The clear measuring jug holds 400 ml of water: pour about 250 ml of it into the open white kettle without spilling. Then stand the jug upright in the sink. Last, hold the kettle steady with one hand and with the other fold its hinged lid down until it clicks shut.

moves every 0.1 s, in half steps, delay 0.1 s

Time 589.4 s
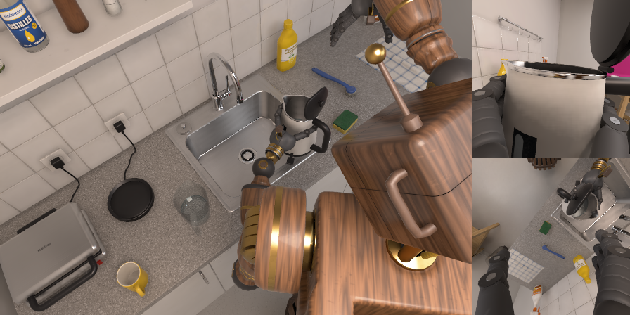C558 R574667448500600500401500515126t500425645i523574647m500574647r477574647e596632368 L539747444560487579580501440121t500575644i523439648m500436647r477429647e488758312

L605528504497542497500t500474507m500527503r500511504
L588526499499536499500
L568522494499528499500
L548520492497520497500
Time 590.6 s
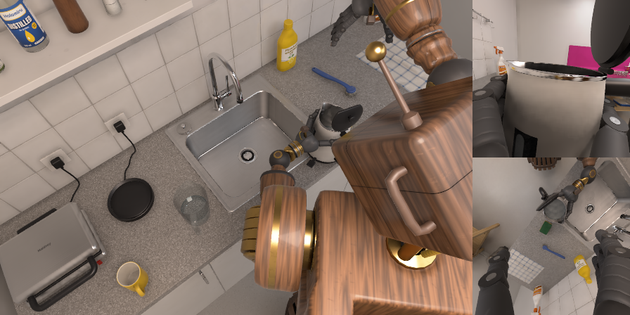C558 R575667449500600500401500516126t500425645i523574647m500574647r477574647e597633368 L567762443584488553553501415121t500575644i523439648m500436648r477429647e505757328

L498492496
L499498499
L500502500
L501504499
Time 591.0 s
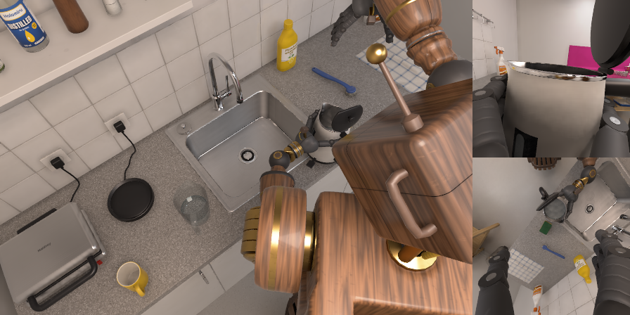C558 R575667448500600500401500516126t500425645i523574647m500574647r477574647e597633369 L566762443584488553553501415121t500575644i523439648m500436648r477429647e505757328

L501502496499500499500t500475507m500528503r500510504
L501502496
L501504496
R500496494 L503506497
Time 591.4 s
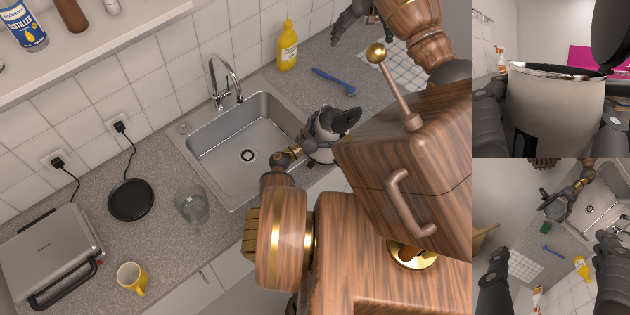C558 R575667448500600500401500516126t500425645i523574647m500574647r477574647e597633368 L566764443584488553553500415121t500575644i523440648m500437648r477428647e505757328

L501504499497500500500
L500506497
L500510497
R500498497 L501512499
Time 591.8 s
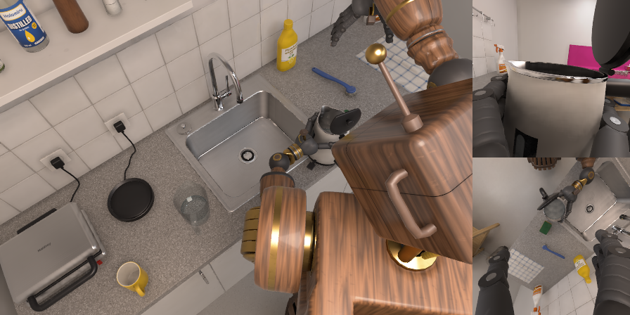C558 R574667448500600500401500516126t500425645i523574647m500574647r477574647e597632368 L566766443584487553553500415121t500575644i523440648m500437648r477428647e505757328

L501494499499500499500m500527502r500509502
L501494499497500500500
R501498499 L500496500
hold
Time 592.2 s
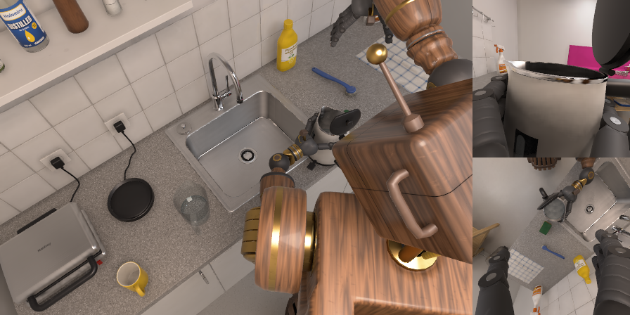C558 R574667448500600500401500515126t500425645i523574647m500574647r477574647e596632368 L566766443584487553553500415121t500576644i523440648m500437648r477430647e505757328

L501496499
L503496500i500522502r500505502
L500496500
hold
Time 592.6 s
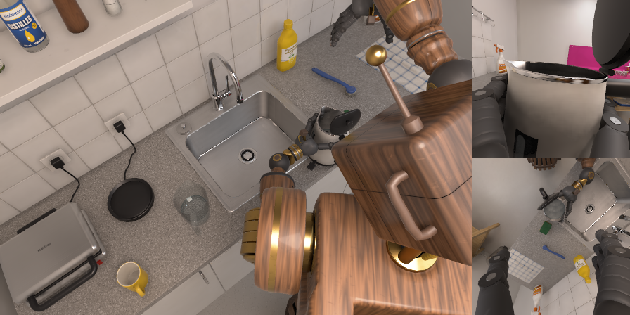C558 R574667448500600500401500516126t500425645i523574647m500574647r477574647e597632368 L566766443584487553553500415121t500576644i523440648m500437648r477430647e505757328

R500498497
hold
R498498496
L499500499500500500500t500486505i500512502m500515502r500503501
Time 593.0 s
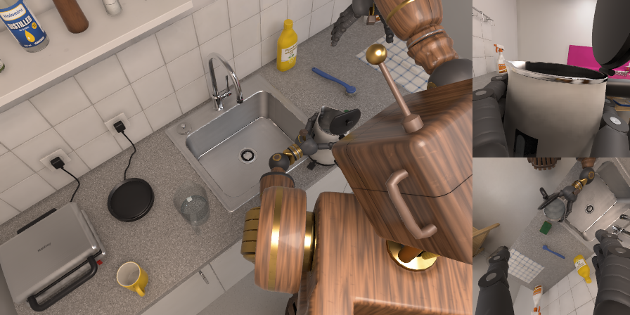C558 R575667448500600500401500516126t500425645i523574647m500574647r477574647e597632368 L566766443584487553553500415121t500576644i523440648m500437648r477430647e505757328

Lt500499500i500501500m500501500r500501500
Lt500501500i500499500m500499500r500499500
Lt500502500i500497500m500497500r500497499
L501500499t500502500i500496501m500496501r500496499
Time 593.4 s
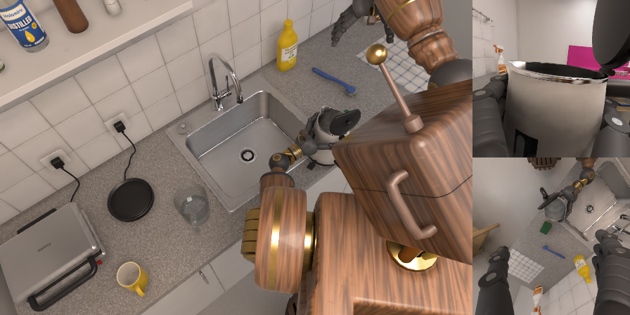C558 R575667448500600500401500516126t500425645i523574647m500574647r477574647e597632368 L566766443584487552553500415126t500579643i523438648m500435648r477428647e505757329

R500498500 L500500500t500505498i500492500m500490498r500493497
Lt500512491i500478492m500482492r500484490
Lt500514489i500480491m500483491
R500500500 Li500484492r500492495
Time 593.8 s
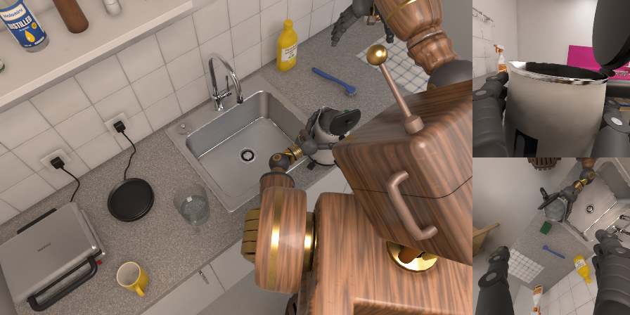C558 R575666448500600500401500516126t500425645i523574647m500574647r477574647e597633368 L566766443584487553553500415126t500585639i523425645m500423644r477418642e505757329

L500500497t500502498i500492495
Lt500498502m500497498
R500498497 Lt500496503
Lt500497503
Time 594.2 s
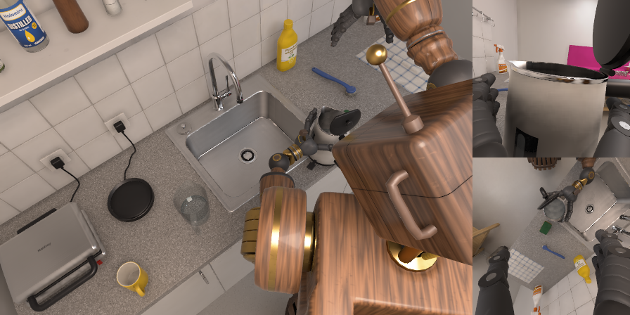C558 R575667448500600500401500516126t500425645i523574647m500574647r477574647e597633368 L566766443584487553553500415126t500591635i523414639m500414639r477413639e505757328

hold
Lt500499501
hold
R498496496 L500498497
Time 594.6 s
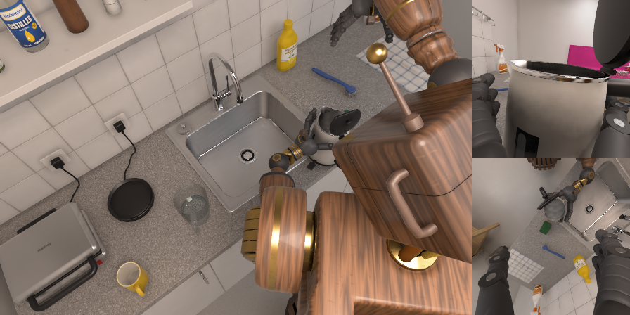C558 R574667448500600500401500515126t500425645i523574647m500574647r477574647e596632368 L566766443584487553553500415126t500589637i523413639m500413639r477413639e505757328

hold
R503500500
hold
R503500503
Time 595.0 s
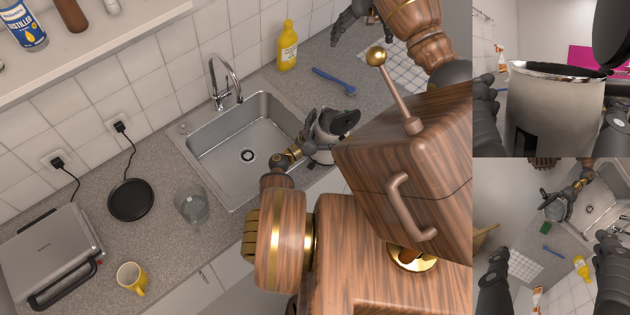C558 R574666448500600500401500516126t500425645i523574647m500574647r477574647e596632368 L566766443584487553553500415126t500589637i523413639m500413638r477413639e505757328

L501498499
hold
L493498493
L477502484
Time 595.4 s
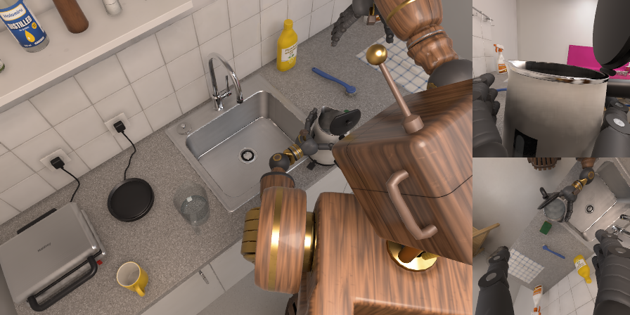C558 R575667448500600500401500516126t500425645i523574647m500574647r477574647e597633369 L567766443584487553553500415126t500589637i523413639m500413638r477413639e505757329

L459506474
L446506467
L433508458500498500500t500493505i500508505m500507505r500508505
L418512447497496500500t500488508i500512508m500511508r500512508
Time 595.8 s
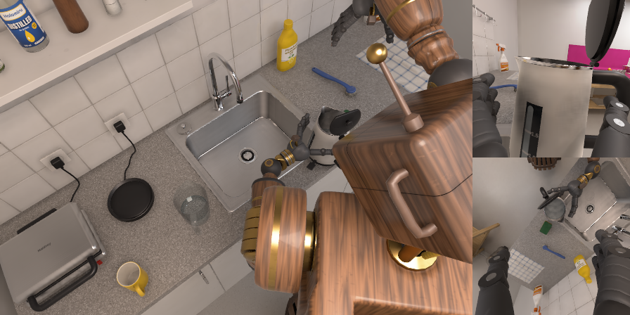C558 R575667448500600500401500516126t500425645i523574647m500574647r477574647e597632368 L557767437584488553553500415126t500588637i523413639m500413639r477413639e498758324

R498498496 L410518448493486499500t500488507i500512507m500512507r500512507
R500500500 L410526462486466498500t500488505i500511505m500512505r500511504
L417528473480452495500t500491504i500504502m500505502r500504502
L424524482477446493500t500502500r500502501
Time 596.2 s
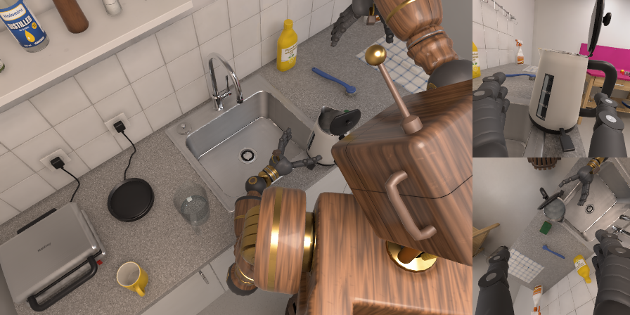C558 R574667448500600500401500516126t500425645i523574647m500574647r477574647e597632368 L537772428574492567567493426126t500576644i523426646m500426646r477427646e484757308

R501498499 L429516486477444493500t500502500i500502500m500502500r500502500
L430512488477444493500t500499500
L440508491481454494500t500493502i500504501m500504501r500503501
L464504495490472496500t500481506i500509503m500510503r500509503
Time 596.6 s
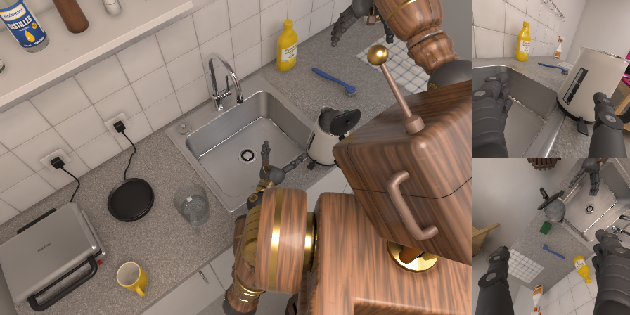C558 R575667448500600500401500516126t500425645i523574647m500574647r477574647e597633368 L521776425542503591589479460126t500576645i523429647m500429647r477430647e481755291

L483502498494486497500t500499501i500502501m500501501r500501501
R501500501 L490500499496490499500t500493502i500505501m500504501r500504501
L490500499497490500500t500506497i500496498m500495498r500495498
L490500499496492499500
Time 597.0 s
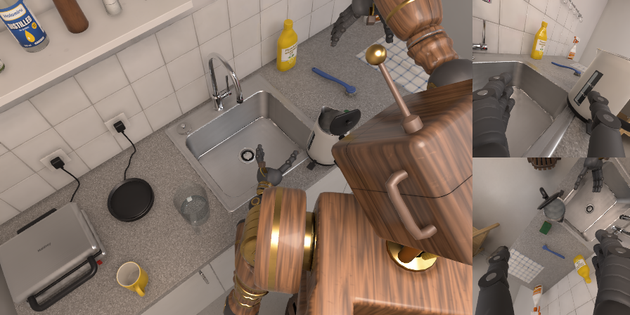C558 R574667448500600500401500516126t500425645i523574647m500574647r477574647e597632368 L516777425531507595593476471116t500567648i523434648m500433648r477433648e482754287

L491500498496492499500
R499498499 L488500495496492499500
L488500492497492497500
R498498496 L489500498499492499500
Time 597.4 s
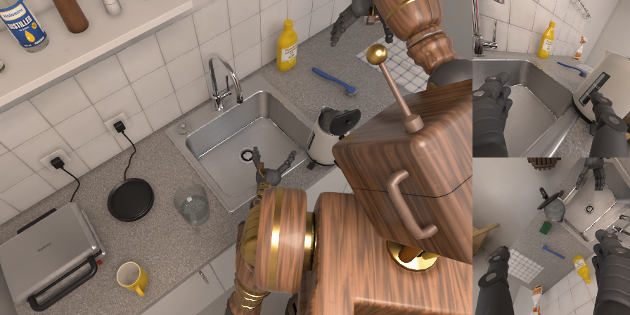C558 R574667448500600500401500515126t500425645i523574647m500574647r477574647e597632368 L513777424525510596594474478124t500572646i523430647m500429647r477429647e483754285

R503500500 L490498502499492499500
L490496502499490499500
L492498500497492500500
L487500496494490500500
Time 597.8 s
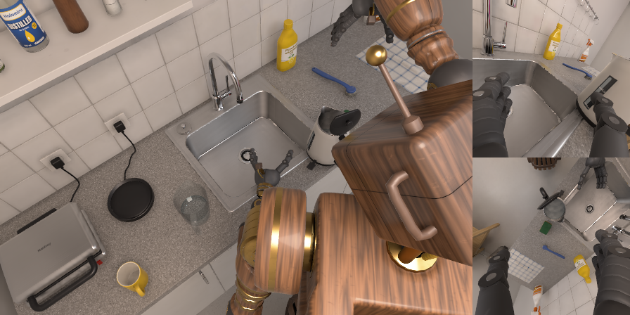C558 R575667448500600500401500516126t500425645i523574647m500574647r477574647e597632368 L511777424519511598595473485125t500572645i523430647m500429646r477429647e484754284

L464502486486474495500
L439504477478456491500
L432504471477448490500
L432500468477446490500
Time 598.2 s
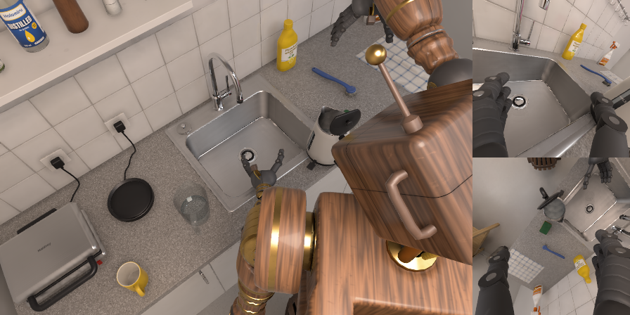C558 R574666448500600500401500516126t500425645i523574647m500574647r477574647e597632368 L501778421497522598594469510125t500572645i523430646m500429646r477429647e486753281

R500500500 L436500463475444488500
L441500460477444487500
R499500501 L447500457477444487500
L453498457477446487500
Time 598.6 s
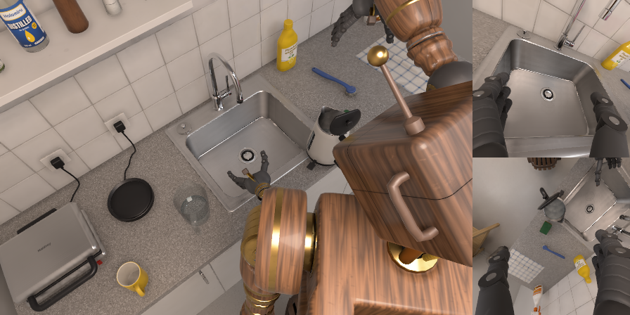C558 R575666448500600500401500516126t500425645i523574647m500574647r477574647e597634369 L487779413463540584579466551125t500572645i523430646m500429646r477429647e492754279

L461498454478446488500
L468498452478444488500
R500498497 L472494450477444490500
L474494449476444494500
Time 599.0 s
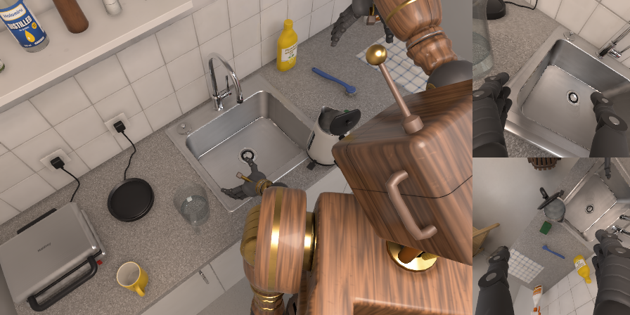C558 R575667448500600500401500516126t500425645i523574647m500574647r477574647e597633369 L479779402439557555549472583125t500572645i523430646m500429646r477429647e500756284

L468496449475444501500
L461496451475446507500
L453494454478454515500
L448492456484462521500
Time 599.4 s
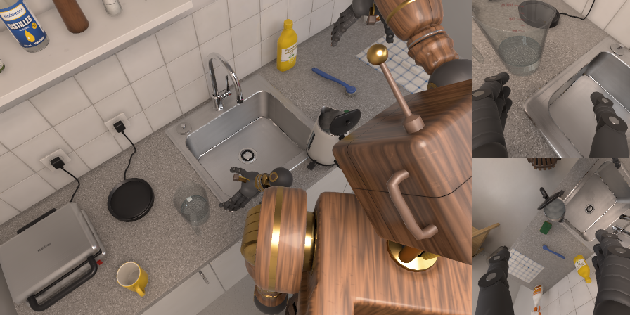C558 R575667448500600500401500516126t500425645i523574647m500574647r477574647e597632368 L471779390424563517513489598125t500572645i523430646m500429646r477429647e503758296

R498498496 L450492457487470520500
R500496494 L457492467491478519500
R503498497 L468494479494486516500
L477498490495492512500
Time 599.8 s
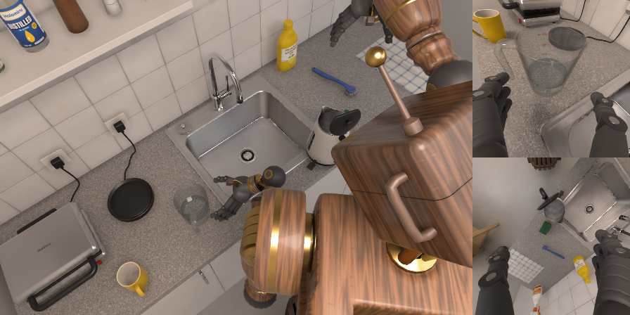C558 R574666447500600500401500516126t500425645i523574647m500574647r477574647e596633368 L460777381415552496494498600125t500572645i523430646m500429646r477429647e496759300

R504502504 L487498496496496507500
hold
hold
R498496496
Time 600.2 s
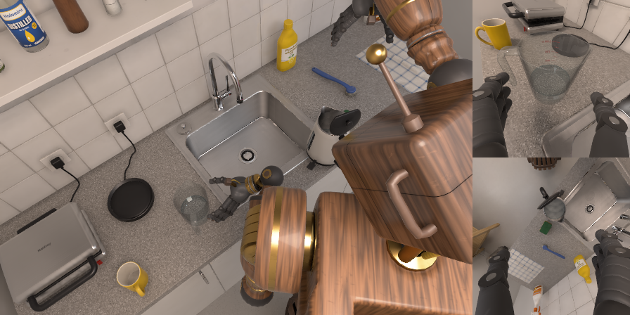C558 R575667448500600500401500516126t500425645i523574647m500574647r477574647e597632368 L458777381412548493492500600125t500572645i523430646m500429646r477429647e494759301

L498500496t500499500i500501500m500501500
R497498497 L496504496t500495501i500503501m500503501r500503501
L491508498t500498500i500502500m500502500r500502500
R499500499 L483512495t500495501i500503501m500503501r500503501
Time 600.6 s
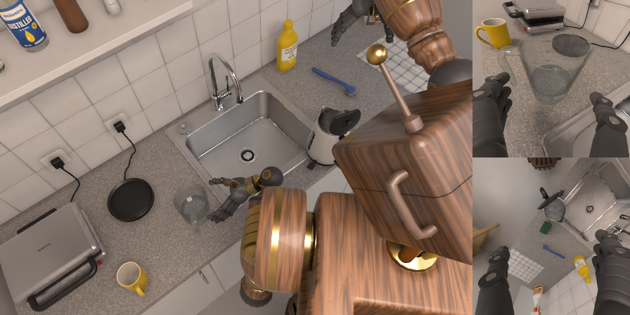C558 R575667448500600500401500516126t500425645i523574647m500574647r477574647e597632368 L458778380412548493492500600122t500570646i523431647m500431647r477430647e493758301

L474516493501498499500t500501499i500500499m500501500r500501500
R499500499 L464522492i500499500
L460526493m500499499
L462524495
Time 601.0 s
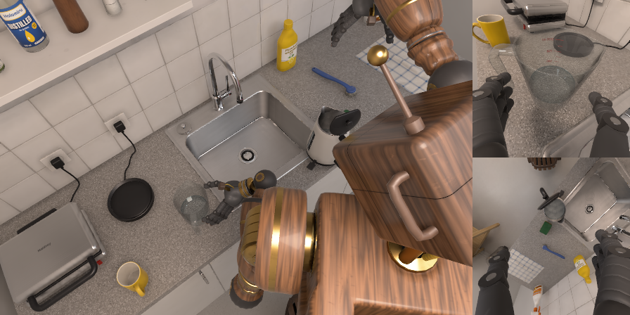C558 R575667448500600500401500516126t500425645i523574647m500574647r477574647e597633368 L451782379413548492491500600119t500569645i523432647m500432647r477432647e486757300

R500498500 L464520495m500499500
L469516496
L474514496
L480512498
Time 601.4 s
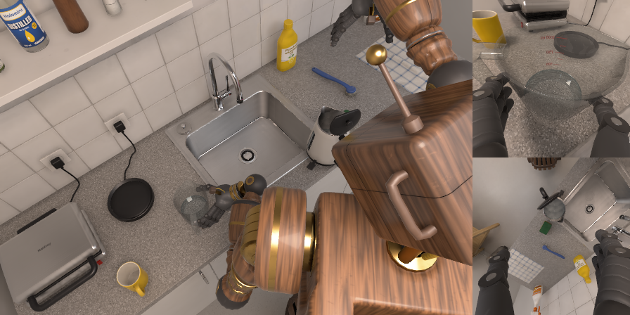C558 R574666448500600500401500516126t500425645i523574647m500574647r477574647e597633369 L444786378413548492491500600121t500570645i523431647m500431647r477432647e477755299

L484510499
L490506499
L493502499
hold
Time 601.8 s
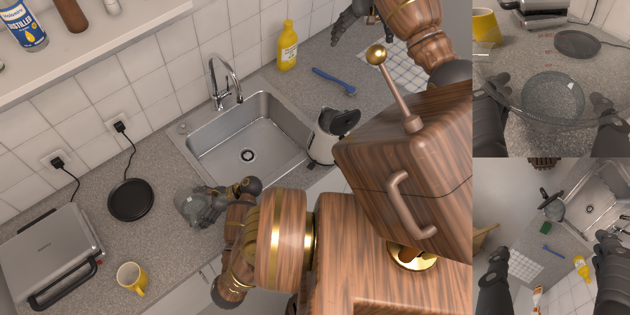C558 R575667448500600500401500516126t500425645i523574647m500574647r477574647e597632368 L441788378413548492491500600122t500571645i523431647m500431647r477432647e473754299

hold
Lt500495501i500504500m500504500r500503500
Lt500494501
L500500497t500495500i500504500m500504500r500504500
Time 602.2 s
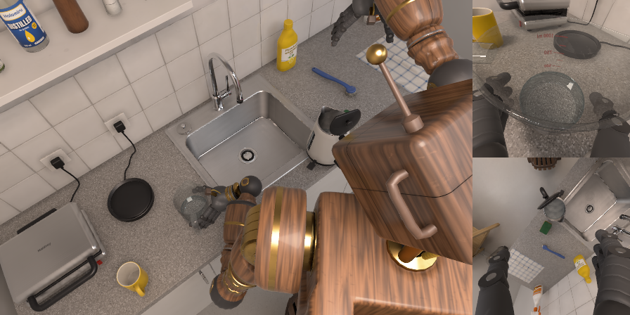C558 R575667448500600500401500516126t500425645i523574647m500574647r477574647e597632368 L441788378413548492491500600118t500569645i523433647m500433647r477433647e473753299

R498498496 L500500497t500501500i500504500m500504500r500503500
L500498497i500504500m500504500r500503500
L501498501i500504499m500504499r500503499
Li500504499m500504499r500503499
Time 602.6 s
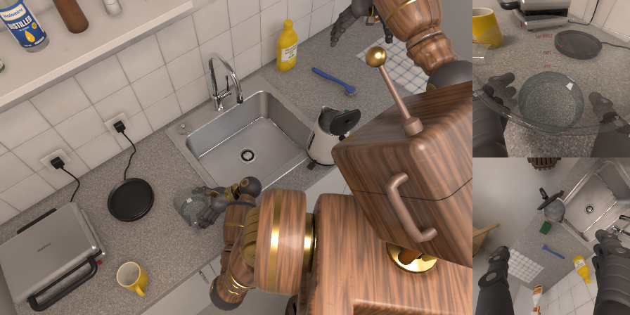C558 R574666447500600500401500516126t500425645i523574647m500574647r477574647e596633368 L440788377413548492491500600114t500570645i523438647m500438647r477437647e473753298

Li500504500m500504500r500503499
Li500500501m500501500r500505500
R500498497 Lr500505500
Li500499500r500506500
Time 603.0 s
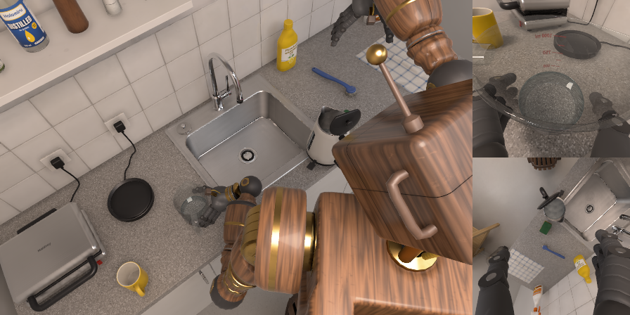C558 R575667448500600500401500516126t500425645i523574647m500574647r477574647e597633369 L441788378413548492491500600112t500570645i523440647m500441646r477442646e473754299

R499498499 Lr500505500
Lt500496500m500501500r500501500
Lt500482502i500506501m500508501r500506501
Lt500469503i500513502m500515502r500513501
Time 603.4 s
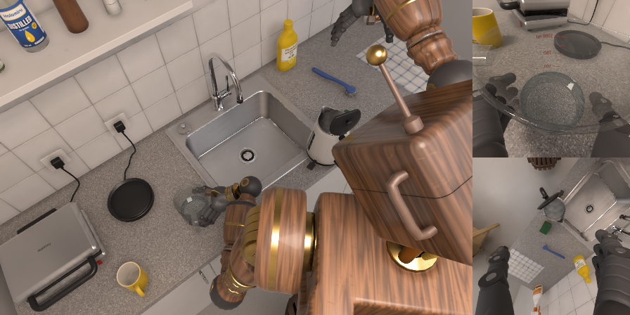C558 R574666448500600500401500516126t500425645i523574647m500574647r477574647e597633369 L440788378413548492491500600111t500569645i523439647m500441646r477444646e473753299

Lt500460501i500518502m500520501r500520501
Lt500463501m500521501r500522501
Lt500462500i500520501m500523501r500524500
R500498497 L501500499i500519501
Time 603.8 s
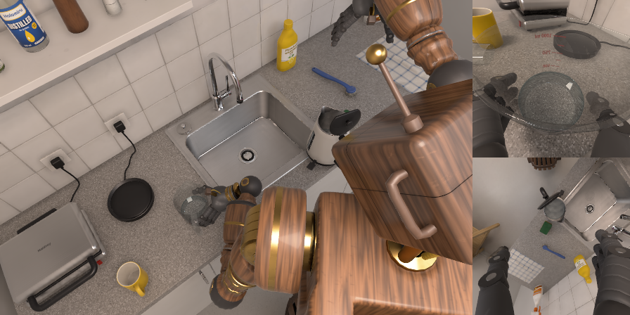C558 R575666448500600500401500516126t500425645i523574647m500574647r477574647e597633368 L441788378413548492491500600105t500565645i523441647m500442647r477445647e473753299

L500500497
hold
L499498499
L499496501500504500500
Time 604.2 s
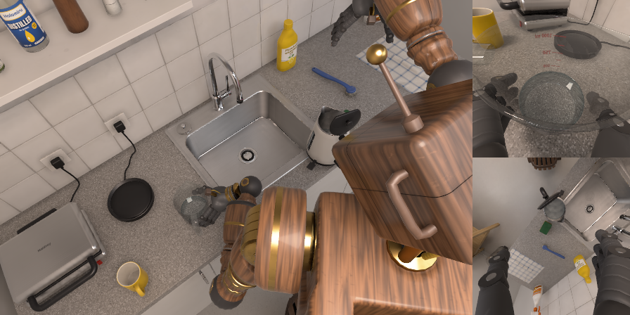C558 R575667448500600500401500516126t500425645i523574647m500574647r477574647e597633368 L440788378413548492491500600105t500565645i523442647m500443647r477445647e473753299

R500498497 L500494503501508499500
L499490507501514499500
L496484510500522500500
L496478513500530500500
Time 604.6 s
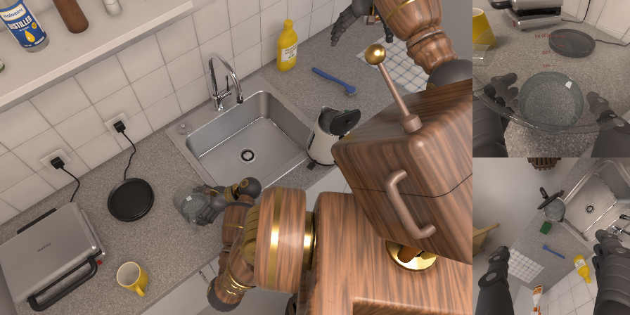C558 R574667448500600500401500516126t500425645i523574647m500574647r477574647e597633369 L440788380413549499499500600105t500565645i523442647m500443647r477445647e471753297

L498472514501536499500
R500496494 L501470520503542500500
R501500499 L505472524501546501500
L510474528500546503500
